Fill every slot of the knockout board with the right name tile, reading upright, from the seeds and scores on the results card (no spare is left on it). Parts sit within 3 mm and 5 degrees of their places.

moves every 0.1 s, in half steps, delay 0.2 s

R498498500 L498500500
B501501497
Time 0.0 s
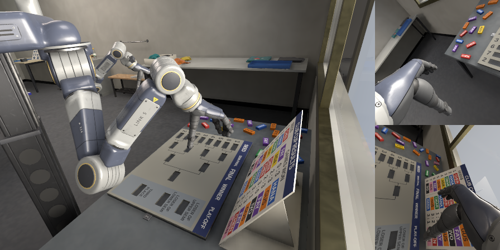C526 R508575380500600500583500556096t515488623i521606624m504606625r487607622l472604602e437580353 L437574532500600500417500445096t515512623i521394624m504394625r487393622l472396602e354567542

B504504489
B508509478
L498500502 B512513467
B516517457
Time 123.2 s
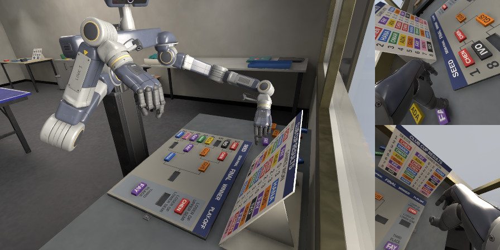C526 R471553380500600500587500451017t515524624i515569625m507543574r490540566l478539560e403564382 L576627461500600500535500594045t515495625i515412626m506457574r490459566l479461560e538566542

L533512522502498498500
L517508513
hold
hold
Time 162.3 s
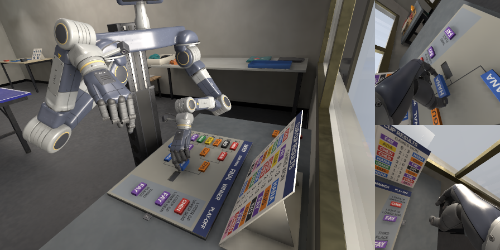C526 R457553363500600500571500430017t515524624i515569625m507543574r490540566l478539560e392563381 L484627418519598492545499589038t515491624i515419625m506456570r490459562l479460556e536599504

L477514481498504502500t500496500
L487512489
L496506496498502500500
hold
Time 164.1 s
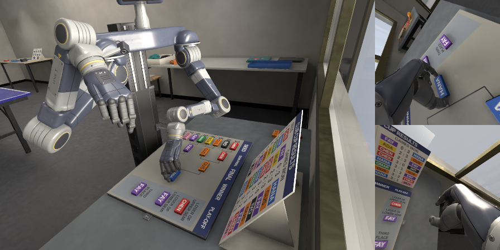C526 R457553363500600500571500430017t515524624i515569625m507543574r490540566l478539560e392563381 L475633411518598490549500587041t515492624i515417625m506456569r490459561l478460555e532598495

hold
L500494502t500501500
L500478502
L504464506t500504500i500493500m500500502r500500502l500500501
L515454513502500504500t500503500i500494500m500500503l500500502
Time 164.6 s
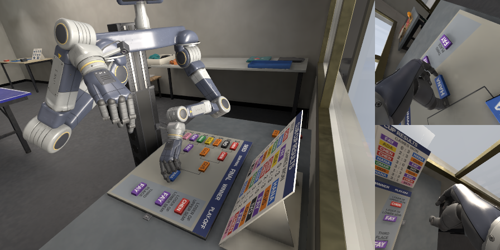C526 R457553363500600500571500430017t515524624i515569625m507543574r490540566l478539560e392563382 L475632412518598490549500587045t515495624i515414625m506456569r490459561l478460555e532598494

L529446522505500508500m500500504r500500502
L542440531507500512500r500500502l500500502
L555432541509500513500m500500502r500500502e538486526
L565426548509500513500e542482531
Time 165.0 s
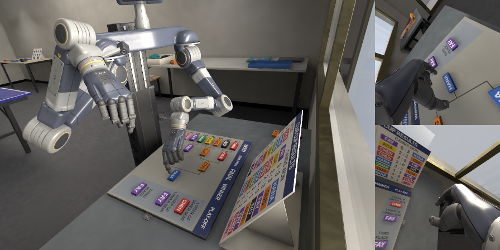C526 R457553363500600501571500430017t515524624i515569625m507543574r490540566l478539560e392563381 L480621415514599492549500587050t515498624i515408625m506456573r490459563l478460557e535596495

L572424554507500512500r500500502l501500501e538482538
L576428557507500512500
L574436557507500510500
L565450552
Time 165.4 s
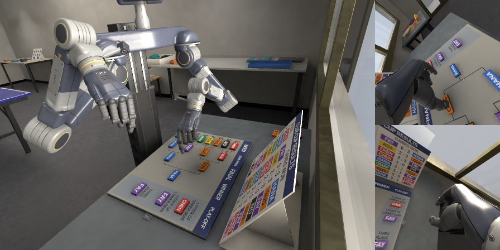C526 R457553363500600501571500430017t515524624i515569625m507543574r490540566l478539560e392563381 L494605425504600497549501587051t515498624i515408625m506456574r490459566l479461559e543593502

L553464543502500502500
L540476531
L525486518
L511494509502500500500
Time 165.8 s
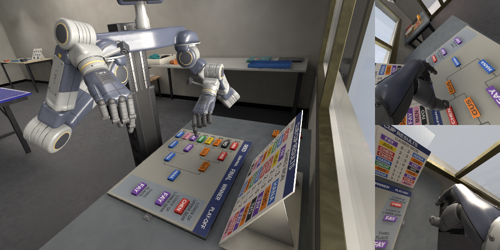C526 R457553363500600500571500430017t515524624i515569625m507543574r490540566l478539560e392564382 L506596435500600499549501587051t515498624i515408625m506456574r490459566l479461559e548591512

hold
hold
hold
hold
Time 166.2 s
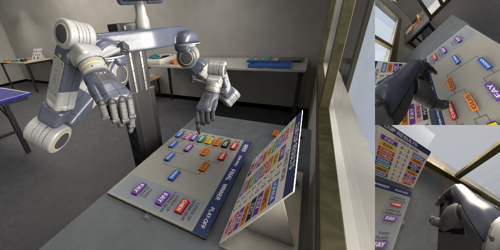C526 R457553363500600501571500430017t515524624i515569625m507543574r490540566l478539560e392564382 L510594437500600500549500587051t515498624i515408625m506456574r490459566l479461559e549591513

hold
hold
hold
hold
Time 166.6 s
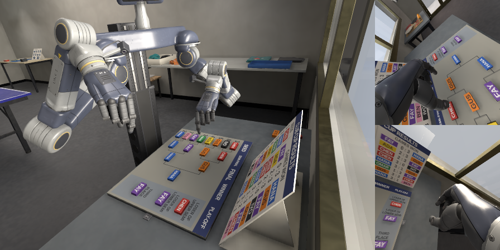C526 R457553363500600500571500430017t515524624i515569625m507543574r490540566l478539560e392564382 L510594437500600500549500587051t515498624i515408625m506456574r490459566l479461559e549590513

hold
hold
hold
hold
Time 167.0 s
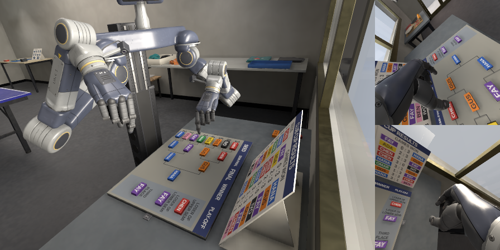C526 R457553363500600500571500430017t515524624i515569625m507543574r490540566l478539560e392564382 L510594437500600500549500587051t515498624i515408625m506456574r490459566l479461559e549590513

done
